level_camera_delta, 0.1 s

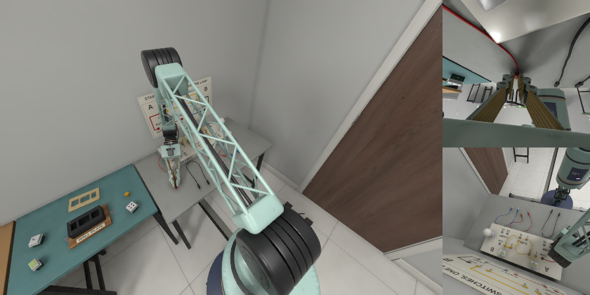R -288 804 520, 14 65 -74, 98 0 19, 11. Base. Camera 1631, 0 69 72, 100 0 0

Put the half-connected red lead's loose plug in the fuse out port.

R501502500500500500495 B500500500
